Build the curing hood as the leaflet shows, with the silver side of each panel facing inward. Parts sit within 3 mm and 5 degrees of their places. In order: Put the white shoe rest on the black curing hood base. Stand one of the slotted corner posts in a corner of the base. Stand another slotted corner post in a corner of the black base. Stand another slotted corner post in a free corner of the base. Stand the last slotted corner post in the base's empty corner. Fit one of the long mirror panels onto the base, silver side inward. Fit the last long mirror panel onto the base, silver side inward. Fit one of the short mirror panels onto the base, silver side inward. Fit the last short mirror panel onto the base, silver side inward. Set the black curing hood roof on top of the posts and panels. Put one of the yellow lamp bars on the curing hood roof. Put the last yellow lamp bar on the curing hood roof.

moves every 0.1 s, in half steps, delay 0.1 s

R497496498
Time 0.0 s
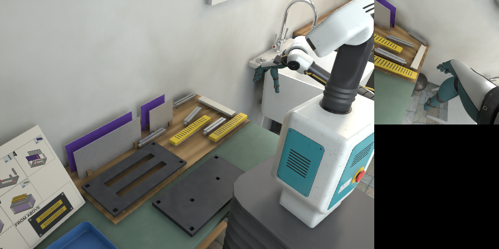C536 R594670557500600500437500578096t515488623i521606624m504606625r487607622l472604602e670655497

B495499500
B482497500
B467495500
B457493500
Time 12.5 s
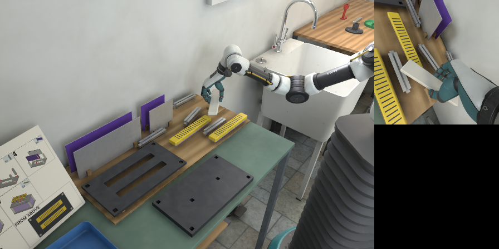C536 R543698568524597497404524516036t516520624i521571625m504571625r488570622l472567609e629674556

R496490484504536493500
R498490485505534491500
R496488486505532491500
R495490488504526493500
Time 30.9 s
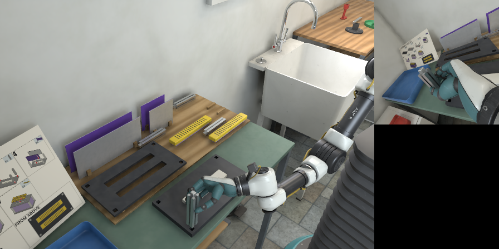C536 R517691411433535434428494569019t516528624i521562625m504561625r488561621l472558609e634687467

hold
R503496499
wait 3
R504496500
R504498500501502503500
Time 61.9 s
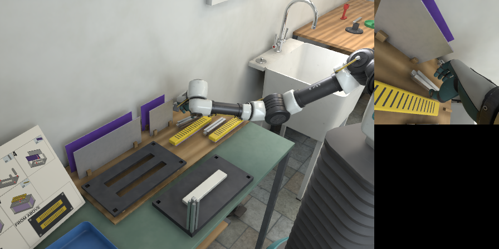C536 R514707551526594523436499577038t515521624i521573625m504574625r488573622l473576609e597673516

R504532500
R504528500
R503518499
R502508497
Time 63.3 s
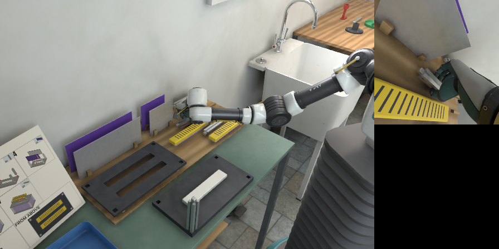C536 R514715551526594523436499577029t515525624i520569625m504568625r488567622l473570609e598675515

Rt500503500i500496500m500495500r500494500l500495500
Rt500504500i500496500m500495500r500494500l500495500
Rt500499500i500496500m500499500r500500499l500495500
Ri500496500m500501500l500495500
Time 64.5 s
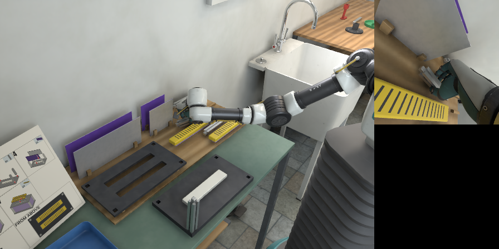C536 R514714551526594523436499577019t516529624i521563626m504562626r488561621l472559609e598675515

R503458499
R503460499
R503472499
R503484499
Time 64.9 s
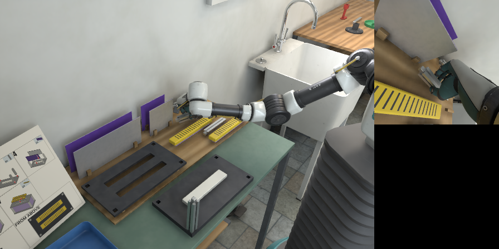C536 R514708552526594523436499577019t516529624i521563626m504562626r488561621l472559609e597674516

hold
hold
hold
R501488487498500503500
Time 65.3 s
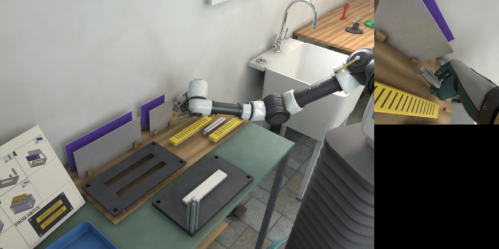C536 R514706552526594523436499577019t516529624i521563626m504562626r488561621l472559609e597674516

R499478474496500507500
R496464456490498513500
R493454440484496519500
R491446425480496523500
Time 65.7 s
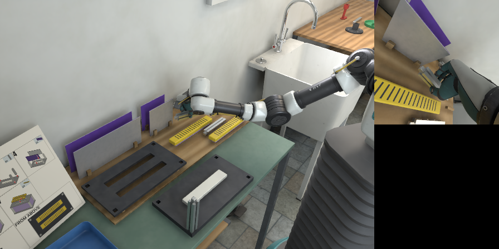C536 R513703546521596519436498577019t516529624i521563626m504562626r488561621l472559609e598674515

R490440415476496525500
R488436414478496526500
R488438414478496526500
R488444414478496526500t499516495
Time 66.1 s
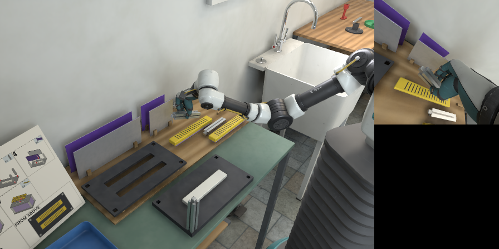C536 R509689526499600502434498575019t516529624i521563626m504562626r488561621l472559609e598676511

R488452414476496525500
R488464414475496527500
R487478411477496528500
R487496411477496528500
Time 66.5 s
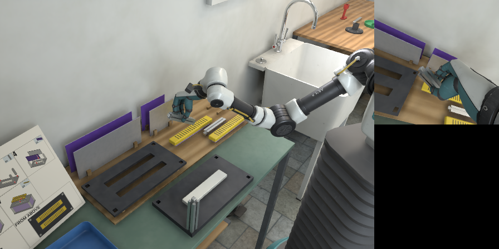C536 R505681507480597484432498573019t516529624i521563625m504562626r488561621l472559609e599678503

R487504411477496528500
R487508411475496530500
R486510410475496530500
R486510410477494528500
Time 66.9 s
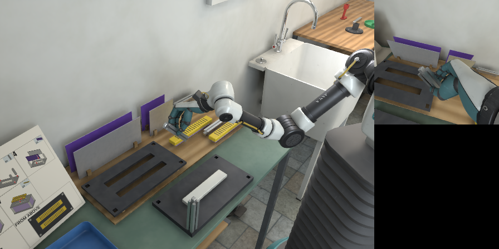C536 R501682490463588469431496572019t516529624i521563625m504562626r488561621l472559609e605683494

R487510411477494528500
R487510411477496528500
R487510408474496529500
R486508410474496529500
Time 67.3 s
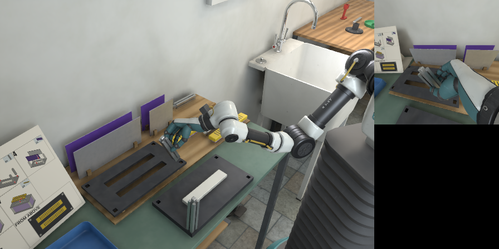C536 R496684467446569452429494570019t515529624i521563625m504562626r488561621l472559609e612686484

R486512410477496528500
R485512412477496528500
R485510415477496528500
R487514427481496524500
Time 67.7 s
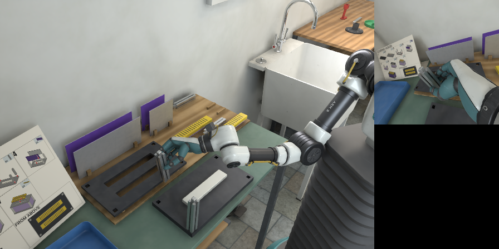C536 R492687448436547440429492570019t515529624i521562625m504562626r488561621l472559609e617687475

R491520444484498519500
R497522466490498513500
R500518484494498506500
R500510496
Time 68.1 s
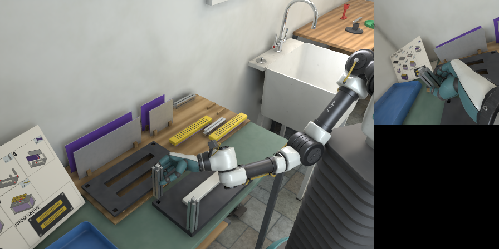C536 R490691437432534435428490569019t515529624i521562625m504562626r488561621l472559609e616685474

R503504499
R503500499
hold
hold
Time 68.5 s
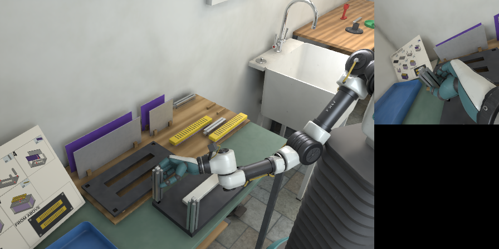C536 R490693437432533434428490569019t515529624i521562625m504562626r488561621l472559609e615686475

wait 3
R504496500500502500500
R503498502499502497500
R504500500499502497500
R504500500498502499500
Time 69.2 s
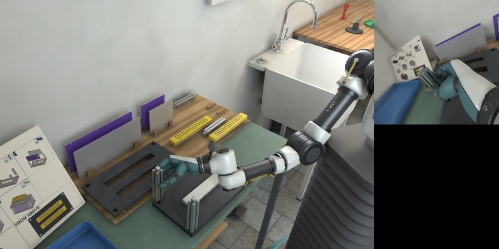C536 R490693437432533435429490570019t515529624i521562625m504562626r488561621l472559609e615686474

R504504500
R503508499
R503510499
R503510499
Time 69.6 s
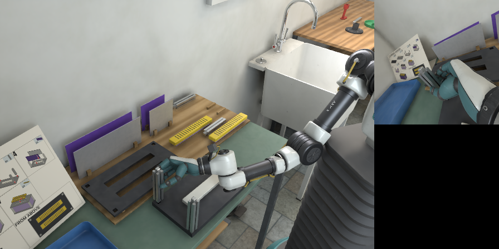C536 R490695437432533435429492570019t515529624i521562625m504562626r488561621l472559609e615686475

R503510499
R503508499
R503502499
R503500499
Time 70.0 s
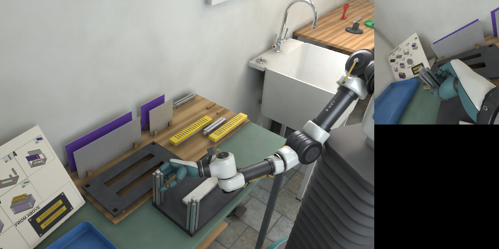C536 R490698437432533435429492570019t515529624i521562625m504562626r488561621l472559609e615686476

hold
hold
Rt500512497i499493498m500495498r500499500
Rt500504499i500498499m500498499
Rt500499500i500501500m500501500r500501500l500501500
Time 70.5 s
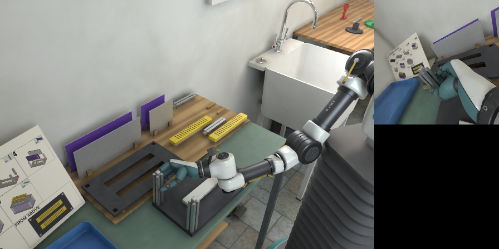C536 R490698437432533435429492570019t516528624i521563625m504562626r488561621l472559609e615686476

Rt500497500i500503500m500503500r500503500l500504500
Rt499495500i500505500m500505500r500506500l500506500
Rt499491500i500511500m500512500r500511500l498515500
Rt499494500i500508500m500509500l499513500
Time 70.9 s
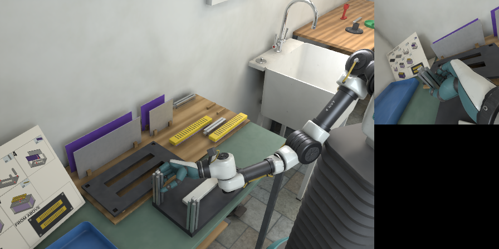C536 R490699437432533435429492570027t516524624i521566625m504566626r488565621l472563609e615686476

Rt500497500l501510500
hold
Rt500501500r500501500
hold
hold
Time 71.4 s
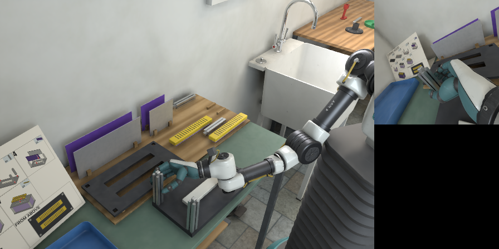C536 R490698437432533435429492570039t515520624i521573625m504574626r488573621l473576609e615686476

R507492504
R513488510
R524482519
R531474530503502499500
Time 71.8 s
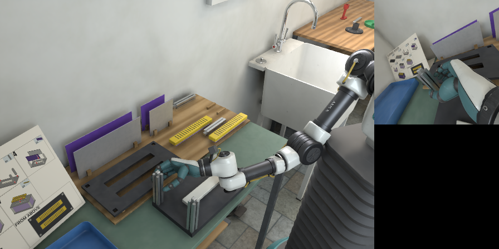C536 R491697439432533435429492570038t515520624i521573625m504574626r487574621l473576609e616687476

R532466544505502496500
R528458558509502493500
R522450573516504489500
R515446585521504484500
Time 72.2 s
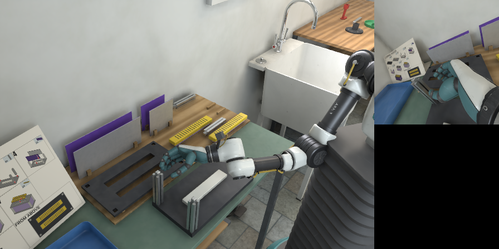C536 R498690450432539438430491571038t515520624i521573625m504574626r487574621l473576609e624691477

R511444592524504484500
R510448597525506482500
R511456599526506480500
R510466601526506480500
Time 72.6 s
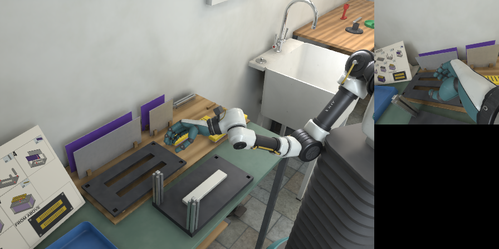C536 R500681471436557448431488572038t515520624i521573625m504574626r487574621l473576609e621692486

R508478605527506481500
R510486606527506481500
R510490608527508479500
R510492608527508479500
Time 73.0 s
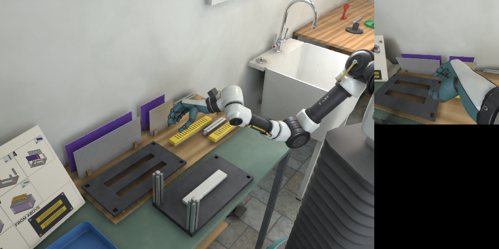C536 R502678495444575464432484572038t515520624i521573625m504574626r487574621l473576609e614690502

R510492606527506481500
R510492606527506481500
R509494607527506479500
R510492606527506479500
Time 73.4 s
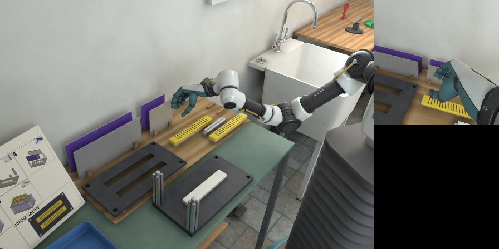C536 R504678519455588482433480572038t515520624i521573625m504574626r487574621l473576609e610685519

R510492606527506481500
R510494606527506481500
R510498606528508480500
R508500605527508481500
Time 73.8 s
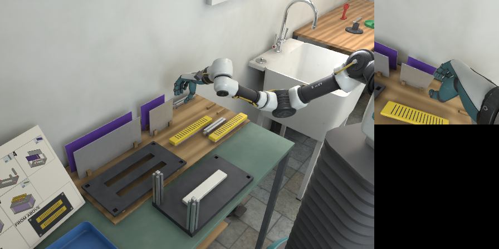C536 R506678543469595502433477570038t515520624i521573625m504574626r487574621l473576609e609678533

R507516597525506482500
R508532593525506482500
R508550588524504484500
R508562584521504484500
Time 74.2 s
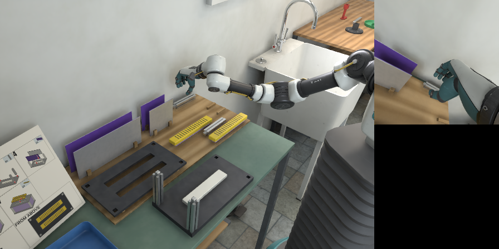C536 R508683565483596521432474569038t515520624i521573625m504574626r487574621l473576609e608673540

R507568579520506486500
R507568571519504488500
R507562560516504489500
R506548545512502491500
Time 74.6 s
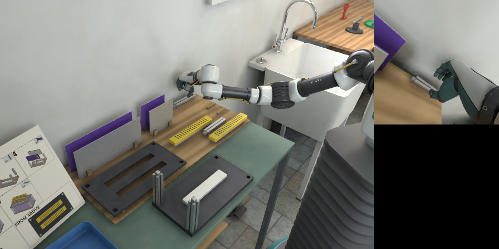C536 R510698583495594534431472567038t515520624i521573625m504574626r487574621l473576609e609673541

R504530525508502495500
R504514509
R503504502502500501500
hold
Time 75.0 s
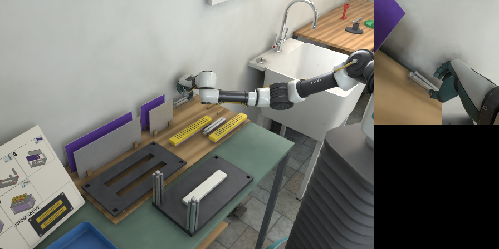C536 R510705588498592538431471567038t515520624i521573625m504574626r487574621l473576609e608673539

R504496498
hold
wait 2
R501508498
R499522497
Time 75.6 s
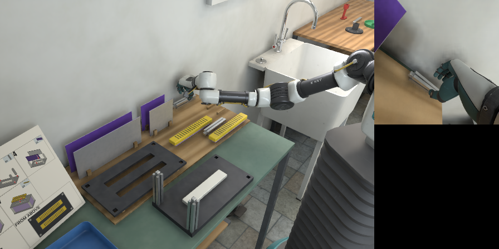C536 R510705588498592538431471566038t515520624i521573625m504574626r487574621l473576609e608673539

R500528496
R500526496501500503500
R502518497
R504508498
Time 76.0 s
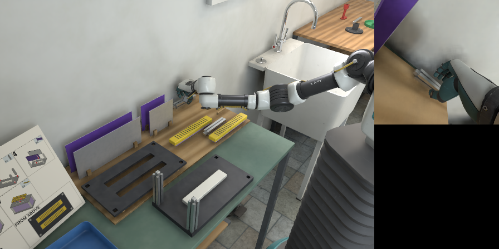C536 R509711588498592539431471566038t515520624i521573625m504574626r487574621l473576609e607674537

R504502498
R506500497
R506498497498500496500
R506494497493500491500
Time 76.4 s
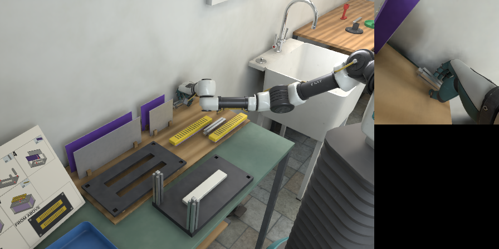C536 R510713588497592539431470566039t515520624i521574625m504574626r487574621l473576609e608675536

R506492494488500488500
R507492492485500486500
R509490493484500484500
R509492493484500484500m500499499
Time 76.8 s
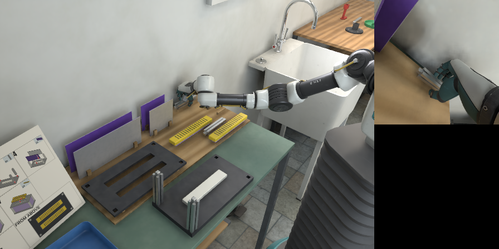C536 R511713587505595531429481568039t515520624i521574625m504574626r487574621l473576609e605672536

R505496496486500485500
R503502499488500486500
R503506499492500490500
R503508499496500495500
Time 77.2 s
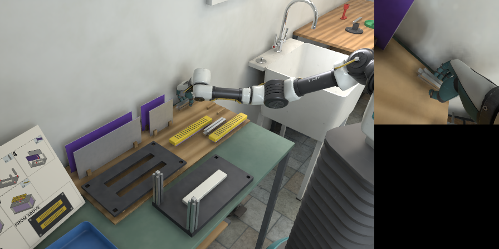C536 R512713586515596522428495569038t515520624i521574625m504573625r487574621l473576609e600667535

hold
hold
hold
hold
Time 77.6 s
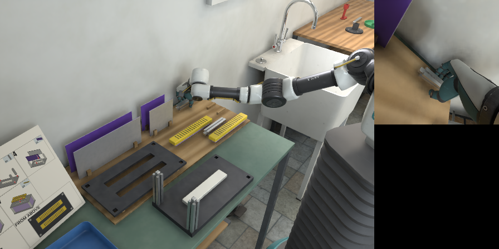C536 R512715586518596519428500569038t515520624i521574625m504573625r487574621l473576609e598666534

Rt500505500i500495500m500496500r500496500l500495500
hold
Rt500505500i500495500m500496500r500496500
Rt500504500i500495500m500496500r500496500l500495500
R504496498t500504500i500495500m500496500r500496500l500495500
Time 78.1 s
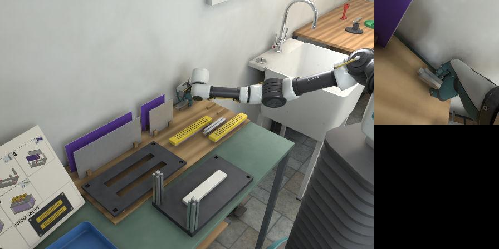C536 R512715586518596519428500569030t515525624i521569625m504570625r488570621l473571609e598666534

Rt500504500i500495500m500496500r500496500l500495500
Rt500504500i500494500m500496500r500496500l500495500
Rt499500500i500499500m500496500r500496500l500495500
Rm500498501r500495500l500495500
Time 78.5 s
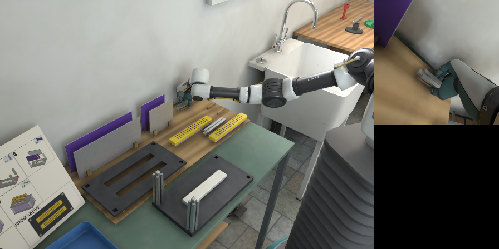C536 R512715586518596519428500569022t515528625i521564626m504565625r487565621l472564609e598666534

Rt500508498i500496499m500500499r500499500
Rt501516496i499492498m500499499r500499500
Rt502520494i499490497m500497498r500498499
R504494498
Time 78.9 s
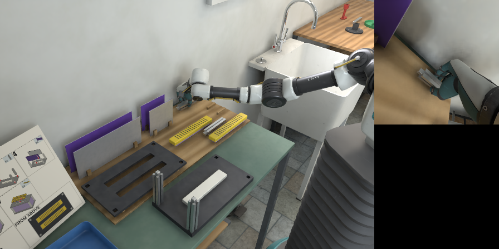C536 R512715586518596519428500569020t515529624i521563626m504564625r487564622l472560609e598666534

R503486499i500488497m500496499l500499500
R503478499t501517495i500488496
R503464499
R505458499
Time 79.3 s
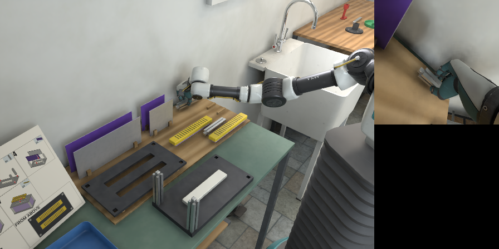C536 R512713586518596519428500569019t516530624i521563626m504564625r487563622l472560609e598666534

R505460499
R504472498
R504484498
R503492499
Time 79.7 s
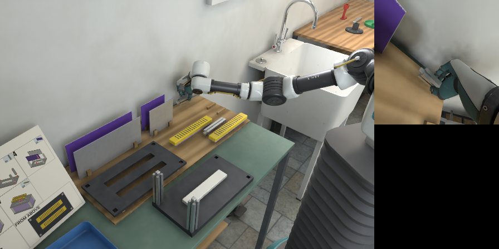C536 R512706586518596519428500569019t516530624i521563626m504564625r487563622l472559609e599665536

hold
hold
R509486489497498501500
R514474480493494500500
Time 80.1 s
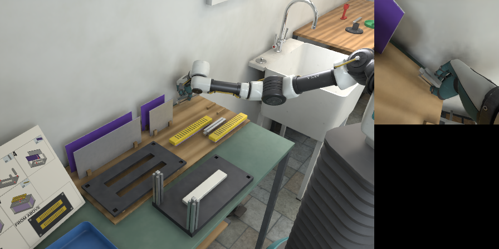C536 R512706586518597519428500569019t516530624i521563626m504564625r487563622l472559609e598665536

R521454468486490501500t500517495
R526440455479486499500
R532426442475482499500
R533422436472480500500
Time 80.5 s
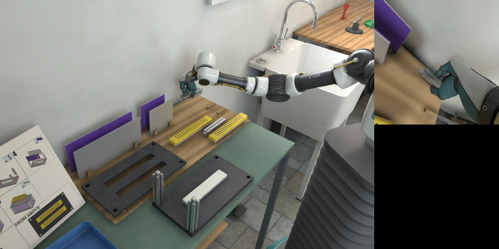C536 R516697577517598509422508562019t516530624i521563626m504564625r487563622l472559609e604666543

R534426434470478499500
R533436433470476499500
R526456432473474498500
R518478434473474498500
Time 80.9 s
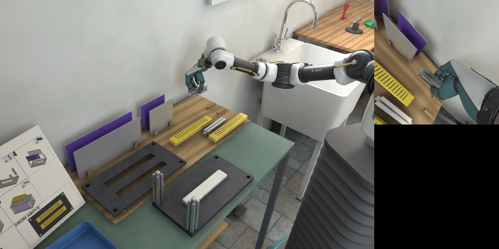C536 R522683563517598492413518546019t516530624i521563626m504564625r487564622l472559609e612659557

R514498434473472498500
R512510433475472499500
R512514433474472501500
R516512430474472501500
